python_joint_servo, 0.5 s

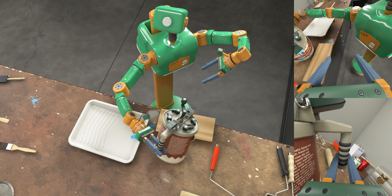R joints 86 65 -69 64 -48 24 -79, 600 -339 216, 96 28 -1, 25 -83 49, 24. L joints 118 39 -86 75 -28 96 -67, 316 46 201, -31 -68 -67, -87 48 -8, 80. Torso joints 715. Camera 1051 -521 1492, -49 16 -85, 42 90 -7
right.servo_j([1.503, 1.134, -1.205, 1.120, -0.840, 0.418, -1.370])
right.gripper.move(0.024)
left.servo_j([2.056, 0.676, -1.498, 1.304, -0.482, 1.675, -1.166])
left.gripper.move(0.080)
torso.move(0.715)

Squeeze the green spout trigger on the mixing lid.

right.servo_j([1.588, 1.205, -1.222, 1.415, -0.998, 0.362, -1.381])
right.gripper.move(0.000)
left.servo_j([2.059, 0.686, -1.496, 1.320, -0.480, 1.669, -1.161])
